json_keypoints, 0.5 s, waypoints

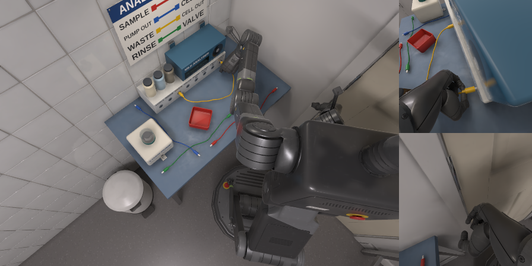R 359 -84 131, 64 30 -70, 25 -95 -18, 9, tips 17 30 106, 18 64 107, 6 44 74, -10 40 66, -22 39 60. L 565 329 27, 45 10 -89, 79 -51 34, 0, tips 16 -45 103, 19 -54 106, 7 -45 62, -10 -43 56, -22 -42 51. Base. Camera -196 338 958, 37 6 -93, 18 -98 1
{"right": {"points": [282.1, -120.4, 215.2, 355.6, -70.4, 133.4, 363.0, -97.8, 128.3], "thumb": [16.8, 30.0, 105.8], "index": [17.6, 64.1, 107.5], "middle": [6.4, 43.6, 74.3], "ring": [-10.2, 40.1, 66.1], "little": [-21.5, 38.9, 59.6]}, "left": {"points": [510.9, 317.3, 133.1, 572.6, 323.9, 29.9, 556.9, 334.1, 23.1], "thumb": [16.3, -44.9, 103.3], "index": [19.1, -53.7, 105.9], "middle": [6.5, -45.0, 62.4], "ring": [-9.8, -43.2, 55.8], "little": [-21.5, -41.5, 50.8]}, "base": [0.0, 0.0, 0.000]}

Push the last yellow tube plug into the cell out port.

{"right": {"points": [282.9, -119.5, 215.1, 356.3, -69.2, 133.2, 363.8, -97.3, 128.0], "thumb": [16.9, 29.8, 105.9], "index": [17.5, 63.7, 107.3], "middle": [6.4, 43.7, 74.6], "ring": [-10.2, 39.9, 65.5], "little": [-21.3, 38.9, 59.7]}, "left": {"points": [520.4, 328.6, 134.8, 582.4, 335.7, 31.8, 566.7, 346.1, 25.0], "thumb": [23.6, -69.3, 81.2], "index": [26.4, -25.2, 81.6], "middle": [6.5, -44.3, 63.1], "ring": [-10.0, -43.5, 56.4], "little": [-21.2, -41.5, 50.7]}, "base": [0.1, 0.2, 0.001]}
